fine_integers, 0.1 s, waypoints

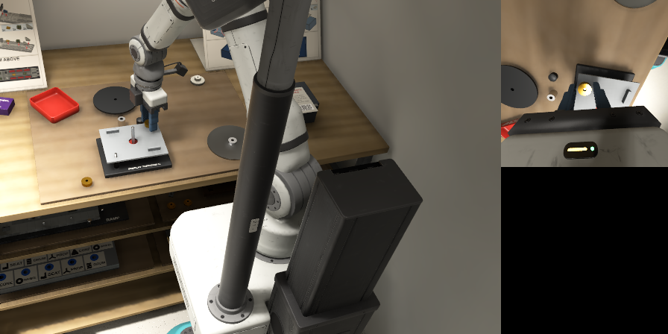R 491 184 76, 0 0 -100, -97 -26 0, 33. Base. Camera -541 402 981, 63 -33 -70, -34 -93 13
49132,18397,7603,24886,-19087,15,3271,0,0,0

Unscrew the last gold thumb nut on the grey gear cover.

49134,18366,7567,23973,-20224,15,0,88,-3,3
